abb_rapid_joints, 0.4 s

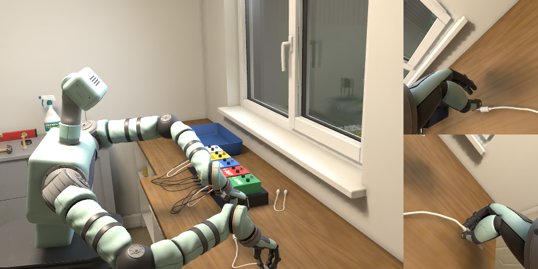R joints 52 62 -35 91 76 -72 45, 616 -308 81, 0 0 -100, 98 18 0, 6, tips 12 28 105, 20 46 106, 4 49 106. L joints 111 17 -100 70 98 -91 135, 595 -46 109, -1 1 -100, -91 -41 1, 20, tips 13 -23 104, 20 -56 106, 6 -56 105. Torso joints 185. Base. Camera 330 -1361 804, 11 95 -29, 99 -13 -5
T_ROB_R: MoveAbsJ [51.6,61.6,-35.0,91.5,76.3,-71.8,44.8], vmax, fine, tool0;
T_ROB_R: g_MoveTo 6.5;
T_ROB_R: Set_thumb [12.3,28.3,104.8];
T_ROB_R: Set_index [19.9,46.3,105.7];
T_ROB_R: Set_middle [4.2,48.5,106.1];
T_ROB_L: MoveAbsJ [111.3,16.5,-100.3,70.3,97.7,-90.8,134.6], vmax, fine, tool0;
T_ROB_L: g_MoveTo 20.4;
T_ROB_L: Set_thumb [12.6,-22.7,104.4];
T_ROB_L: Set_index [20.2,-55.9,105.6];
T_ROB_L: Set_middle [5.7,-55.6,105.1];
Set_torso [185.2];
Set_base [0.0,0.0,0.0];

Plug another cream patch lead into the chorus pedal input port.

T_ROB_R: MoveAbsJ [51.4,61.9,-34.7,90.4,76.8,-71.1,43.2], vmax, fine, tool0;
T_ROB_R: g_MoveTo 0.0;
T_ROB_R: Set_thumb [14.4,49.8,96.3];
T_ROB_R: Set_index [17.4,35.3,100.8];
T_ROB_R: Set_middle [4.5,37.1,99.9];
T_ROB_L: MoveAbsJ [108.6,11.5,-100.5,63.5,95.3,-89.0,133.1], vmax, fine, tool0;
T_ROB_L: g_MoveTo 20.1;
T_ROB_L: Set_thumb [12.4,-22.7,104.4];
T_ROB_L: Set_middle [5.7,-55.0,105.4];
